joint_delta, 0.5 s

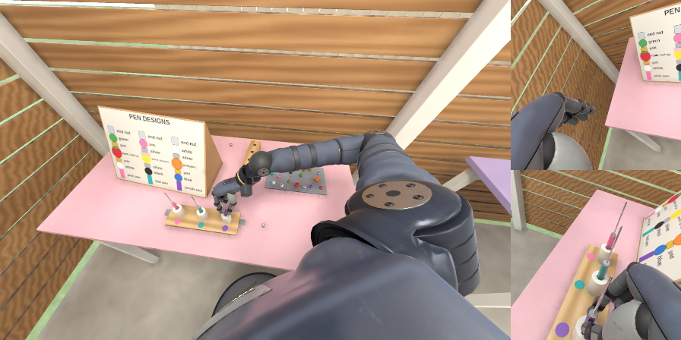R joints 46 59 -73 125 66 -42 24, 378 -94 85, -24 28 -93, 72 69 2, 1, tips 15 35 124, 16 56 126, 6 45 63, -10 43 56, -22 42 51. L joints 102 76 -60 116 87 -98 38, 445 354 442, 0 0 -100, -100 0 0, 96, tips 15 12 123, 21 -106 124, 4 -106 125, -13 -107 122, -28 -104 102. Torso joints 720. Base. Head -34 52. Camera 112 -42 625, 51 -35 -79, -56 -83 0

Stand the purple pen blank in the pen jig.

R500500500500499500500513t500491500i499511499m500497504r500499504l501498505 B500500500
